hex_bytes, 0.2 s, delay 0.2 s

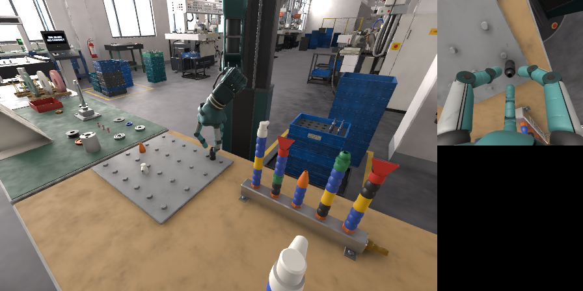R -25 375 619, 0 100 -1, 99 0 -13, 34, tips 0 -26 152, 22 13 152, -22 13 152. Base. Camera 438, 0 52 85, 100 1 0

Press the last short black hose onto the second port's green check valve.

8057FA8637FE807803C45800800800800800800800800800800800800
